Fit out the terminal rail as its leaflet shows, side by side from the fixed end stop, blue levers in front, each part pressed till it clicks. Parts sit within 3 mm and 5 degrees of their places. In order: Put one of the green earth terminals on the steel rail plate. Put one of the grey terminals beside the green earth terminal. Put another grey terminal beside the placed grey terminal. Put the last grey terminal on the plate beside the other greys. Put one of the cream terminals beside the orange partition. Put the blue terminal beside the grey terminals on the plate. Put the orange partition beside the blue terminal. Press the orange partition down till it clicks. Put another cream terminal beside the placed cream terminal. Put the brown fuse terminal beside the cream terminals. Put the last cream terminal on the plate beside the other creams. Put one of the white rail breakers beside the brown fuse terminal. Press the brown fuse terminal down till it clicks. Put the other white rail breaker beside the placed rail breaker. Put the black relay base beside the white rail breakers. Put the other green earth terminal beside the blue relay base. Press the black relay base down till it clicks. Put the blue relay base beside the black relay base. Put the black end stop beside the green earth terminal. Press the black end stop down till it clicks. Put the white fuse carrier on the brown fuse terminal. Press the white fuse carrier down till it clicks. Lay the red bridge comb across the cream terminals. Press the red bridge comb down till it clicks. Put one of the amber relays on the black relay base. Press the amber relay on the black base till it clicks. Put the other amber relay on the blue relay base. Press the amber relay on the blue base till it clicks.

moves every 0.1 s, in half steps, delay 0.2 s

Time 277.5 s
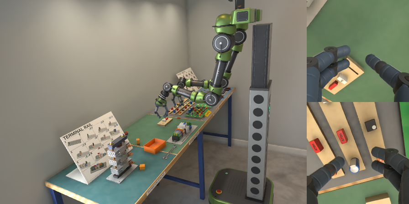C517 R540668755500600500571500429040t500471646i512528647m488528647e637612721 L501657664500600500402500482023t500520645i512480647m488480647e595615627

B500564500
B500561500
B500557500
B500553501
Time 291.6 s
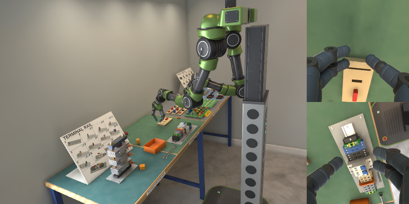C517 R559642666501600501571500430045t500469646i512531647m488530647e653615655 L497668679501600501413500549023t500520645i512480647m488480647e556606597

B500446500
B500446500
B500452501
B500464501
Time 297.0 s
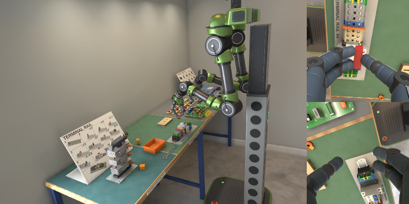C517 R575642694500600500571500430045t500469646i512531647m488530647e668615683 L534649637499600501413499550007t500512644i512488646m488488646e610615571

hold
hold
hold
hold
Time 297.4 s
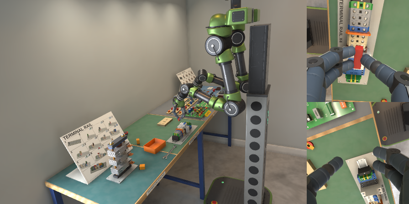C517 R575642694500600500571500430045t500469646i512531647m488530647e668615683 L535651636499600501413499550007t500512644i512488646m488488646e612614569

L502516499498500496500t500490496
L502536499495502493500
L500558500
L500568500
L502564499499500498500
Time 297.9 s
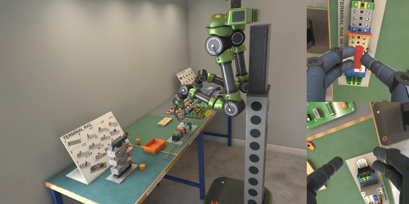C517 R575642694500600500571500430045t500469646i512531647m488530647e669615683 L535655636502600499414502550007t500512644i512488646m488488646e611614570

L502554499
L502538499
L502528499
L502520499
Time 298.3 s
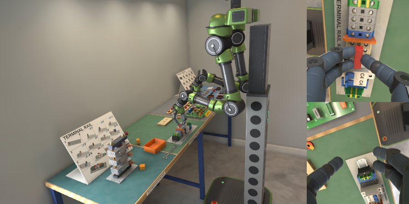C517 R575642694500600500571500430045t500469646i512531647m488530647e669615683 L535665636503600498414504551007t500512644i512488646m488488646e612614570

L502516499
hold
hold
hold
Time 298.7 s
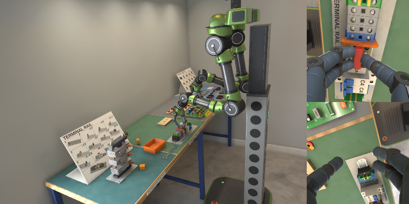C517 R575642694500600500571500430045t500469646i512531647m488530647e669615683 L535668636503600498414503550007t500512644i512488646m488488646e612614570

hold
Lt500495498i500505498m500505498
Lt500499500i500501500m500501500
Lt500501500i500498500m500498500
Lt500502500i500497500m500497500
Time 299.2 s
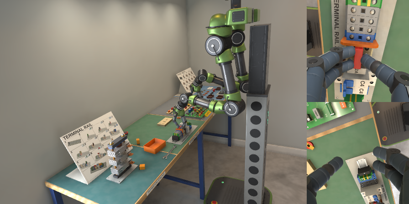C517 R575642694500600500571500430045t500469646i512531647m488530647e669615683 L535668636503600498414503550007t500513644i512488646m488488646e612614570

Lt500504500i500496500m500496500
Lt500509500i500490500m500492500
Lt500515501i500481500m500485500
Lt500513501i500480500
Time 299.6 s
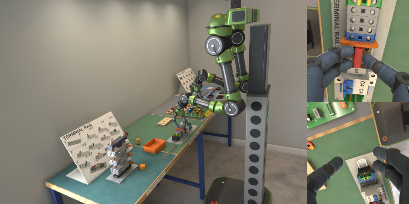C517 R575642694500600500571500430045t500469646i512531647m488530647e669615683 L535668636503600498414503550017t500518644i512484646m488483646e612614570

Li500483500
Li500495500m500496500
Li500503500
Lt500501500
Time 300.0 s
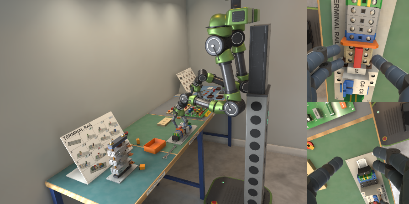C517 R575642694500600500571500430045t500469646i512531647m488530647e669615683 L535668636503600498414503550045t500530645i512465646m488471646e612614570

hold
hold
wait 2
L502490499
L506478498
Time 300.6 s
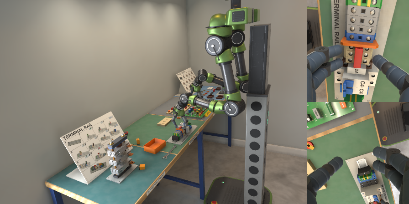C517 R575642694500600500571500430045t500469646i512531647m488530647e669615683 L535668636503600498414503550045t500531645i512469646m488470646e612614570

L512470493501500502500
L524476486502500504500
L535488479502500504500
L539500478503502503500
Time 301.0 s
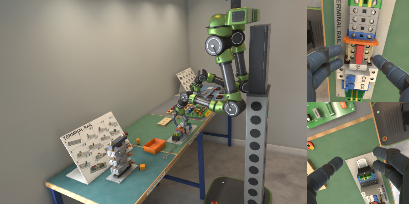C517 R575642694500600500571500430045t500469646i512531647m488530647e669615683 L536665636502600499414503550045t500531645i512469646m488470646e612614569

L534508482503502503500
L521514489
L510518494501500502500
L505520496
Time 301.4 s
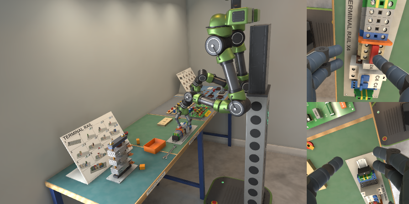C517 R575642694500600500571500430045t500469646i512531647m488530647e668615683 L542665632501600500414500551045t500531645i512469646m488470646e617612563

L503520497
L507524495
L509528494
L508534493t500502501
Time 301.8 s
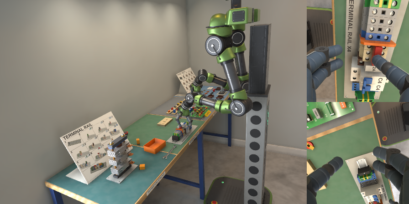C517 R575642694500600500571500430045t500469646i512531647m488530647e669615683 L542667632498600501414498551044t500530644i512469646m488470646e619611561

L508534493t500502502
hold
hold
Lt500502503
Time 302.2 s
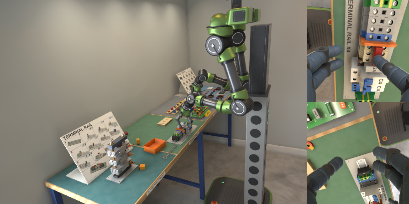C517 R575642694500600500571500430045t500469646i512531647m488530647e669615683 L542667632496600503414495551044t500531644i512469646m488470646e619610561

hold
Lt500502503
L505528496t500502503
L501510497t500502503
L500490500t500502503
L498470501
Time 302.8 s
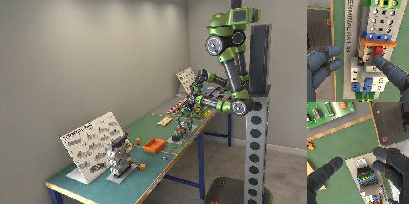C517 R575642694500600500571500430045t500469646i512531647m488530647e669615683 L542667632495600503414494551045t500531645i512469646m488470646e620610560

L495454498495498493500t500496500i500504500m500503500
L486440482497482493500
L479442459496462491500t500495498i500500501m500500501
L457460442495442489500t500493498i500502500m500502500
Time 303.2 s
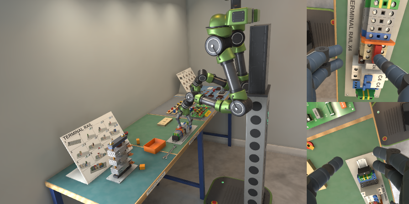C517 R575642694500600500571500430045t500469646i512531647m488530647e668615683 L542664632499600501414499551045t500532647i512469646m488471646e619611562

L439482434495428489500t500499499
L424500434495422489500m500502500
L416508432495418489500
L415512429496418491500i500501500
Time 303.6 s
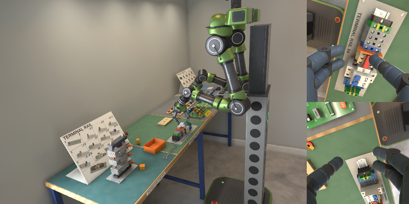C517 R575642694500600500571500430045t500469646i512531647m488530647e668615683 L535656623506600500402506520036t500526645i512472646m488473646e617613571

L414514427497420493500
L416514422497420497500
L417514419497422499500
L420512414496422500500
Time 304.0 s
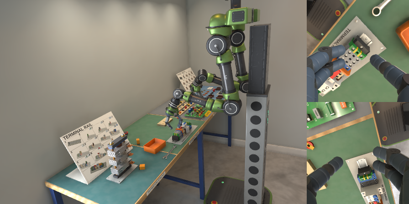C517 R575642694500600500571500430045t500469646i512531647m488530647e669615683 L521658611511599503404512474037t500527645i512473646m488474647e608616581

L420512409496424500500
L422510404496426500500
L424510399494428502500
L429510395493428503500
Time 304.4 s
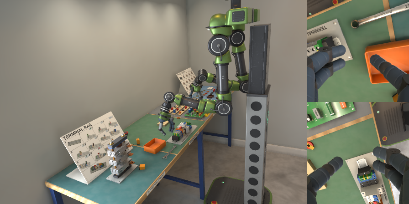C517 R575642694500600500571500430045t500469646i512531647m488530647e669615683 L509660599511599506422512438037t500527645i512474646m488474647e599617585

L433510389493430503500
L438508385493432503500
L441508381491434506500
L446510377490436506500
